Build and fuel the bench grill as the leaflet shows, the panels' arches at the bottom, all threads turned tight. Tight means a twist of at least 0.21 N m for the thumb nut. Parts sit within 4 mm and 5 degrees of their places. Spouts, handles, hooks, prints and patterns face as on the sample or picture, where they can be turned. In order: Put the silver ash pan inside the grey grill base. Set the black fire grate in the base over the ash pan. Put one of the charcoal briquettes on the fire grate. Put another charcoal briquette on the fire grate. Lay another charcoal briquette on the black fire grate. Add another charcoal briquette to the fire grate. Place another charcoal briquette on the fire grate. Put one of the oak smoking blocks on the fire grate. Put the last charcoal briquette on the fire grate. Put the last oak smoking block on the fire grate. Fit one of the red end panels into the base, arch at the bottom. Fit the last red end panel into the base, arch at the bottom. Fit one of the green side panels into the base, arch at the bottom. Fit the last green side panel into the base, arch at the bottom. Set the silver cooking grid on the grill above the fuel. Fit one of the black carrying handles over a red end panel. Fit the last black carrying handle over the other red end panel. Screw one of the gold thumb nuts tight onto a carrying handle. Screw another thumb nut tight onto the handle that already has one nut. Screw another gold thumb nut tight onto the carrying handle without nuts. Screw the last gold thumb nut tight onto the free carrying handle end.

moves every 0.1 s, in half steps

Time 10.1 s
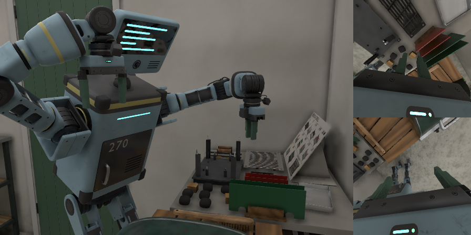C510 R451527446500600499437500422110e388510420 L575576528500600500535500406026e559531604

L570564494501464498500e506520485
L567564495501464498500
L567562495498462499500
R500500500 L567564495498464499500
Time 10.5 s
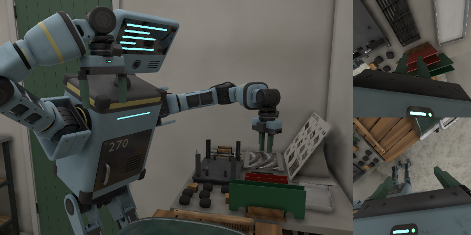C510 R451527446500600499437500422110e388510420 L590589527500600500559500419026e560536599

L569564496500464500500
L567564495501464498500
L568566493501464498500
L568566493498464499500
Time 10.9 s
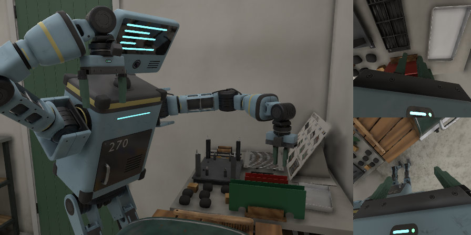C510 R451527446500600499437500422110e388510420 L603602526500600501576501435026e562543591

L565564496498466499500
L558558496499468497500
L544548495501476498500
L528534495500484500500
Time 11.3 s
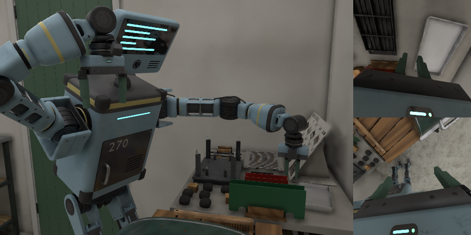C510 R451527446500600499437500422110e388510420 L616615525500600501590501456026e561550580

L514518496
L505506499
hold
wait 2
L500492500
